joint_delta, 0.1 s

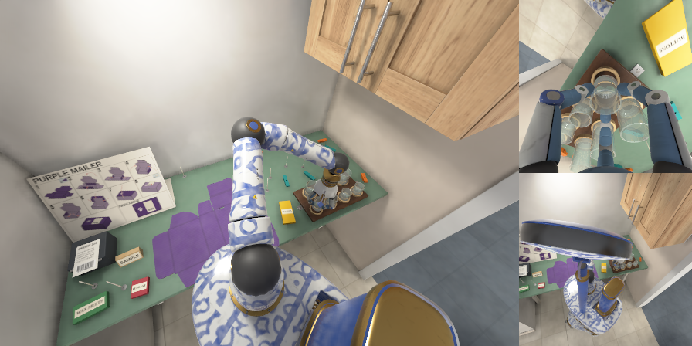R joints 43 68 -70 112 76 64 -127, 34 -427 862, 0 0 -100, 93 -36 0, 40, tips 0 -27 146, 24 14 146, -25 15 146. Torso joints 571. Base. Head -54 50. Camera -15 88 1592, 38 -52 -77, -81 -59 0

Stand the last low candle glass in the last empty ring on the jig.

R502503505501505496497485t500511496i486492494m512492496 B500500500
